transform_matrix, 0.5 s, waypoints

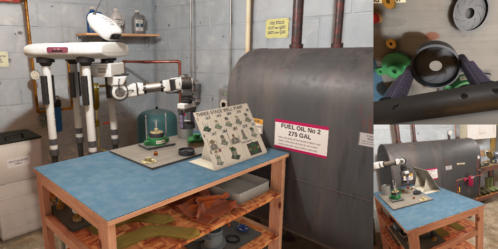R 714 -189 143, 1 0 -100, -40 -92 -1, 83. Base. Camera 1122 -1962 542, -22 95 -21, 97 22 -1
matrix: 0.918 -0.396 0.007 0.714 -0.396 -0.918 0.004 -0.189 0.005 -0.006 -1.000 0.143; gripper: 0.083
base: 0.000 0.000 0.000

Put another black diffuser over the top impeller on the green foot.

matrix: 0.991 -0.137 0.000 0.590 -0.137 -0.991 0.002 -0.186 0.000 -0.002 -1.000 0.245; gripper: 0.080
